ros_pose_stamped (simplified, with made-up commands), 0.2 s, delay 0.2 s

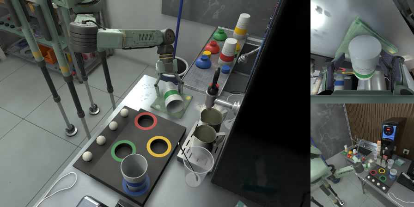R 705 -41 835, 41 -45 -80, 74 67 0, 92. Base. Camera 1066 -709 1578, -37 57 -73, 84 55 0
pose: {position: {x: 0.7052, y: -0.0414, z: 0.8351}, orientation: {x: 0.383, y: 0.867, z: -0.129, w: 0.291}}
gripper: {position: 0.0919}
base: {forward: 0.0000, left: 0.0000, turn_left: 0.000}

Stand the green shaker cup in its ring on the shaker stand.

pose: {position: {x: 0.7129, y: -0.0504, z: 0.8398}, orientation: {x: 0.398, y: 0.899, z: -0.072, w: 0.168}}
base: {forward: 0.0003, left: -0.0001, turn_left: 0.000}
